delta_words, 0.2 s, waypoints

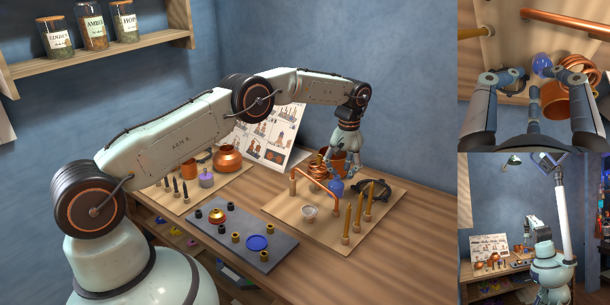R 308 581 866, 0 100 0, -42 -1 91, 35, tips 0 -26 147, 22 13 146, -22 13 146. Base. Camera 1472, -4 49 87, 100 8 0

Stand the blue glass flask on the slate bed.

R left 2 away 3 ccw 9 open 1t500500500i500500501m500500500 B500500500
